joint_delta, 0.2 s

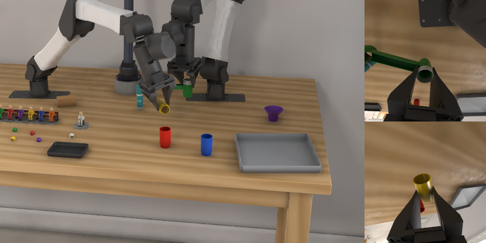R joints 53 48 48 65 83 32, 329 138 81, 10 35 -93, -40 87 29, 31. L joints 34 -22 129 71 91 20, 170 211 91, 4 -1 -100, 25 97 0, 31. Camera 1974 258 768, -91 -3 -41, -4 100 0

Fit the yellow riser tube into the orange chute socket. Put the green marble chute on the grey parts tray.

R489459511532464542490 L397445491526506460490
